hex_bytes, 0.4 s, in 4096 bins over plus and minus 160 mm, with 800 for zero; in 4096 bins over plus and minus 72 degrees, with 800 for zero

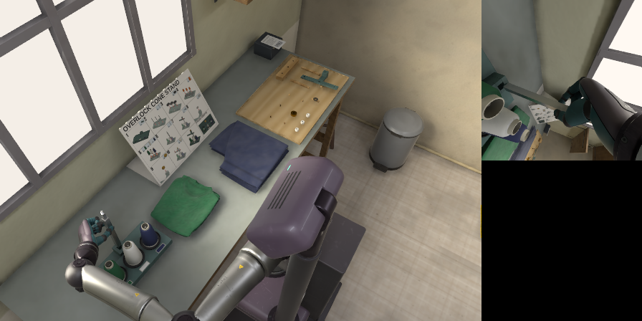R -427 1155 611, 48 50 72, -84 2 54, 3, tips 16 34 124, 16 60 125, 6 45 63, -10 43 56, -22 42 51. Base. Camera 1363, 1 79 61, 100 -1 0

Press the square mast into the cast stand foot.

7F6806800800800800FFF800800800800800800800800800800800800800800800800800800
